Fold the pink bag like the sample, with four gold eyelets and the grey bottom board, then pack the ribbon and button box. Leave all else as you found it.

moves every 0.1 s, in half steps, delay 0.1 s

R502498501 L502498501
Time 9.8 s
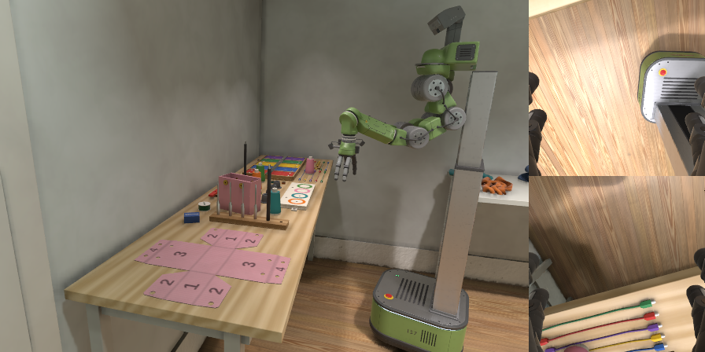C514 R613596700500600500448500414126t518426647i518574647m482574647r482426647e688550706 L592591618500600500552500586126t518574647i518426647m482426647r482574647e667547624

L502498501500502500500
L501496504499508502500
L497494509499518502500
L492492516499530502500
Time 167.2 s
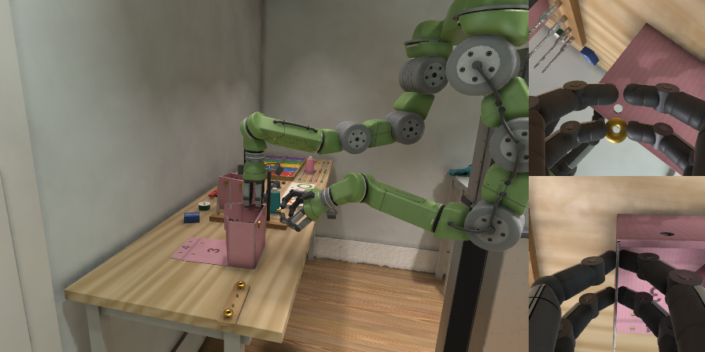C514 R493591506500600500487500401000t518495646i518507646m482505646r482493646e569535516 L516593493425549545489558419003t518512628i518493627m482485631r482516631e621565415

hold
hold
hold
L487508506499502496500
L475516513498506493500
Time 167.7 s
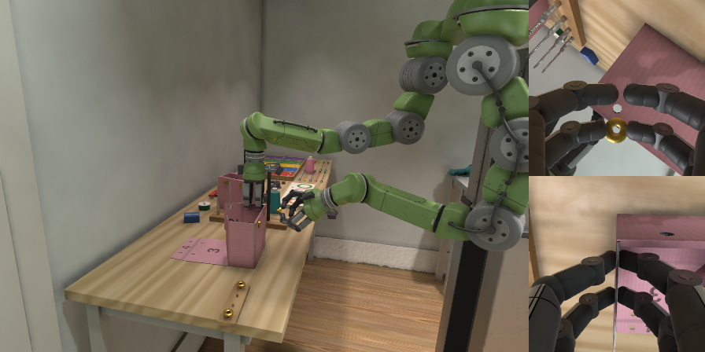C514 R493591506500600500487500401000t518495646i518507646m482505646r482493646e569535516 L516593493425549545490558419003t518512628i518493627m482485631r482516631e621565415

Rt500524485r500526485 L469518517497506491500
L472516516497506491500
L475510511
L482504504
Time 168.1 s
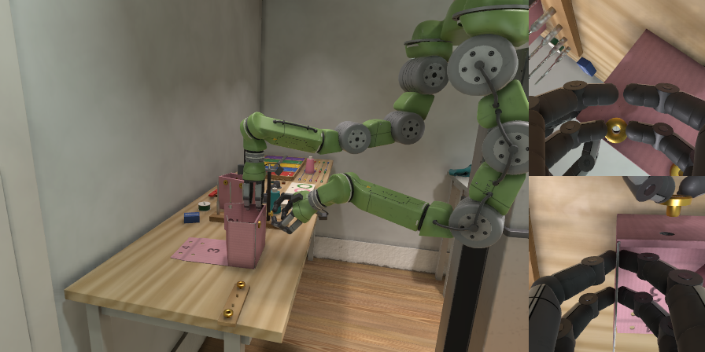C514 R493591506500600500487500401000t519495646i518507646m482505646r482493646e569535516 L509597496431555547490557419003t518512628i518493627m482485631r482516631e615566420

L491502501
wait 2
L502498501
hold
L499498502
L497498501
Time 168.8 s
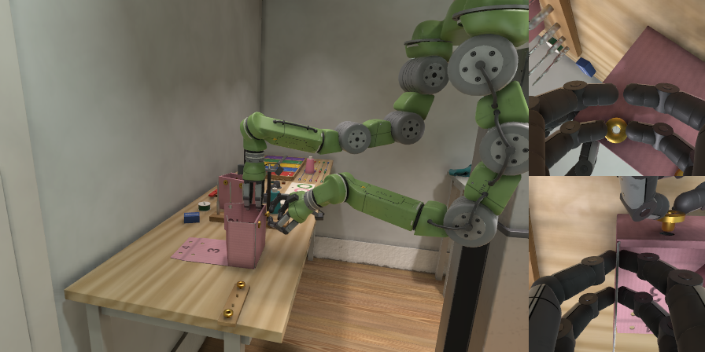C514 R493591506500600500487500401000t519495646i518507646m482505646r482493646e569535516 L507597497431555547490557418003t518512628i518493627m482485631r482516631e613566422

L495498503
L495500503499502497500
L495498503
L496498501499500496500
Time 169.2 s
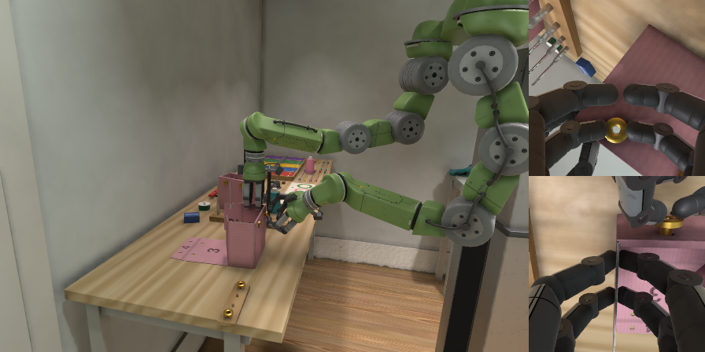C514 R493591506500600500487500401000t519495646i518507646m482505646r482493646e569535516 L506598497431556547490557418003t518512628i518493627m482485631r482516631e612566423

L497498501501498492500
L499498502499500489500
L502496501497500489500
L502496501497500491500
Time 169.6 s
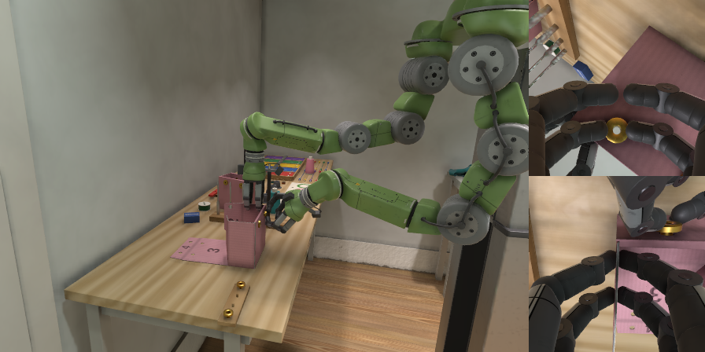C514 R493591506500600500487500401000t519495646i518507646m482505646r482493646e569535516 L506597497434559547493557418003t518512628i518493627m482485630r482516631e610566424

L499498502
L497500501
Rt500525484m500470481r500526486 L497500503
L495500503
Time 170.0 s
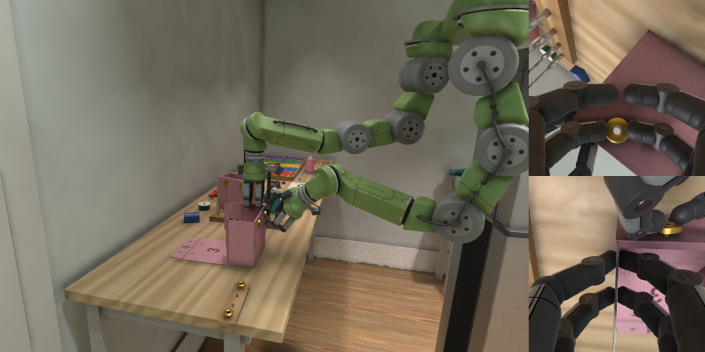C514 R493591506500600500487500401000t519495646i518507646m482505646r482493646e569535516 L506597497437562546495556417003t518512628i518493627m482485630r482516631e609566425

hold
Lm500508497
Lr500490495
hold
Rt500519489i500475486m500477487r500520490 Li500499500
Rt500507497i500491496m500492496r500507497 Lt500503501i500496501m500504498r500494496
Rt500499500i500501500m500501500r500499500 Lt500508502i500489503m500496500r500502498
